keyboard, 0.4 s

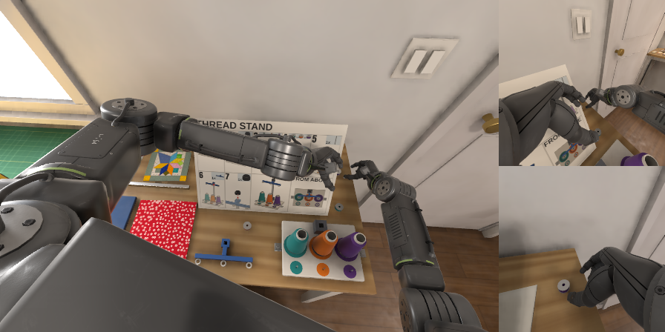R 344 659 422, -47 79 39, 63 0 78, 25, tips 13 13 105, 12 66 106, 5 36 62, -8 34 56, -18 33 50. L 207 478 293, 58 78 -24, -39 0 -92, 55, tips 12 -5 105, 20 -73 105, 6 -73 105, -8 -34 56, -18 -33 50. Base. Head 23 56. Camera 707, 0 83 56, 100 0 0

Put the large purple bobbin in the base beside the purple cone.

R> a8 f12 w7 L> x1
